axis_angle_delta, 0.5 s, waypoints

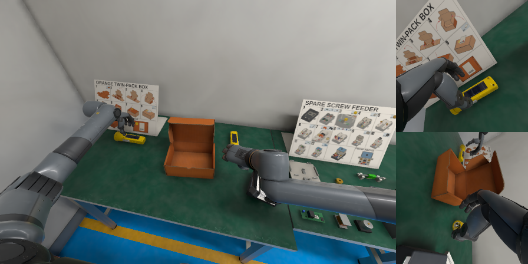R 509 -86 941, 43 -20 -88, 48 88 4, 60, tips 16 9 123, 27 85 125, 6 85 125, -16 85 121. L 671 493 902, 0 0 -100, -100 0 0, 60, tips 17 -8 123, 27 -85 125, 6 -85 124, -16 -85 121. Base. Head 9 43. Camera 132 13 1443, 72 12 -68, 16 -99 0

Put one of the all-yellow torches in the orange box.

right position: -0.1 0.0 0.0; gripper: 6.0; thumb: 0.0 0.0 0.0; index: 0.0 0.0 0.0; middle: 0.0 0.0 0.0; ring: 0.0 0.0 0.0
left position: 0.1 -0.4 -6.9; rotation: -0.99 0.13 -0.02 0.3; thumb: 0.0 0.0 0.0; index: 0.0 0.0 0.0; middle: 0.0 0.0 0.0; ring: 0.0 0.0 0.0
base: 0.0 0.0 0.0
head: 0.2 0.0
